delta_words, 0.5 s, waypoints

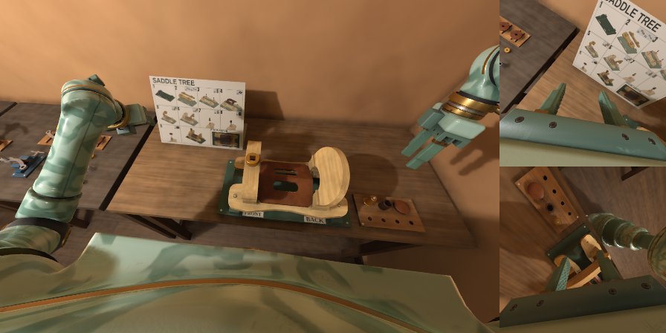R 411 342 252, -16 96 -23, -43 -28 -86, 50. L -354 377 409, -16 79 60, 96 0 27, 62. Base. Camera 653, 0 84 55, 100 0 0

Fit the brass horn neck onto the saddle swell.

R right 29 down 34 near 6 tipaway 4 ccw 37 tipright 13 L right 1 tipaway 0 B500500500
